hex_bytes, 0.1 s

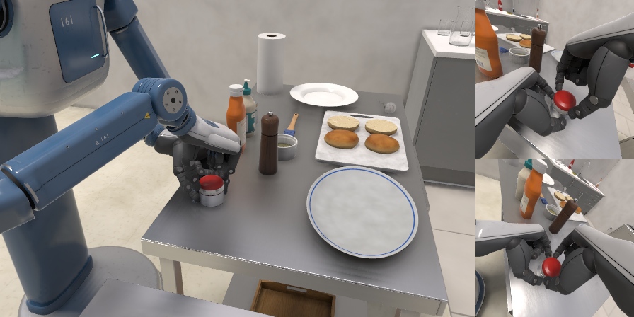R -65 511 800, -4 100 6, 85 0 53, 36, tips 19 25 176, 21 102 178, 9 64 89, -14 61 79, -31 59 72. L -71 556 813, 36 65 -67, -88 -1 -48, 35, tips 21 -26 176, 21 -101 178, 9 -64 89, -14 -61 79, -31 -59 72. Camera 565, 0 50 87, 100 0 0

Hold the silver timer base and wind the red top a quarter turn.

8018017F6800800800B988008008008008008008008008008008008008008008007FB8017F4800800800BD1800800800800800800800800800800800800800800800
